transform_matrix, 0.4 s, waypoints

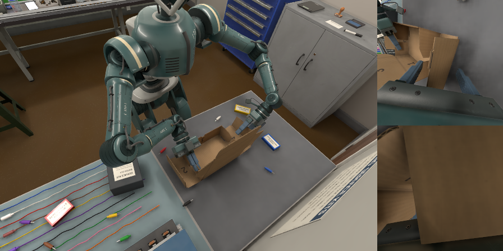R 422 -202 55, 86 -20 -47, 23 97 0, 2. L 457 90 50, -15 -69 -71, 17 69 -71, 82. Base. Camera 588 -535 813, -35 49 -79, 74 67 9
right matrix: -0.458 0.230 0.859 0.422 0.108 0.973 -0.203 -0.202 -0.883 0.000 -0.470 0.055; gripper: 0.002
left matrix: -0.973 0.171 -0.154 0.457 0.229 0.688 -0.689 0.090 -0.012 -0.706 -0.708 0.050; gripper: 0.082
base: 0.000 0.000 0.000

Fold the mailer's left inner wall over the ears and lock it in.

right matrix: -0.475 0.226 0.851 0.421 0.108 0.974 -0.199 -0.203 -0.874 -0.003 -0.487 0.049; gripper: 0.000
left matrix: -0.973 0.171 -0.154 0.453 0.229 0.688 -0.689 0.073 -0.012 -0.706 -0.708 0.062
